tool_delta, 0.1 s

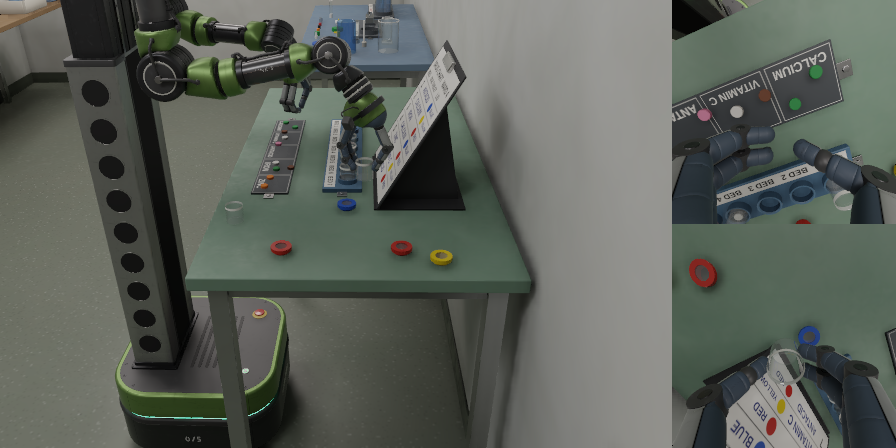R 52 532 1200, 1 100 0, -91 1 41, 29, tips 0 -23 145, 12 23 146, -12 23 146. L -120 583 1700, 3 100 4, 48 -5 88, 18, tips 0 18 130, 12 -17 131, -12 -17 131. Base. Camera 655, -1 49 87, 100 2 0

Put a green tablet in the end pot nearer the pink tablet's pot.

R453543500500500497485t500508498i500493498m500494498 L546524512499501479500t500500500i500500500m500500500 B500500500
